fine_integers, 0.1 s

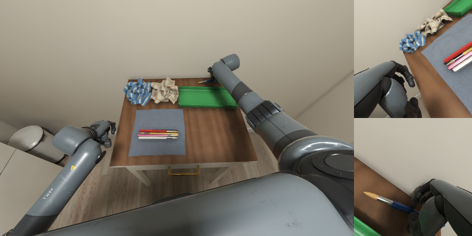R 738 -393 826, 0 1 -100, 98 -22 -1, 0, tips 17 34 107, 25 56 109, 6 45 65, -13 42 58. L 456 210 861, 0 1 -100, -98 18 0, 12, tips 18 -27 107, 26 -66 109, 6 -44 75, -13 -40 66. Base. Head -13 56. Camera 119 -16 1438, 54 -12 -83, -22 -98 0
73809,-39342,82605,-24493,-19558,4,30,1741,3394,10715,2481,5650,10866,560,4498,6529,-1345,4205,5825,45617,20957,86110,-20088,24118,106,1161,1756,-2684,10716,2572,-6621,10894,560,-4370,7477,-1308,-3989,6614,0,0,0,-2233,9854

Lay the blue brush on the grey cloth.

73820,-39343,82986,-24485,-19553,18,0,1818,3649,10635,2483,5268,10738,560,4504,6527,-1334,4209,5816,45625,20950,86112,-20088,24117,105,1175,1763,-2675,10717,2587,-6626,10890,560,-4371,7488,-1326,-3987,6625,14,0,0,-2233,9854
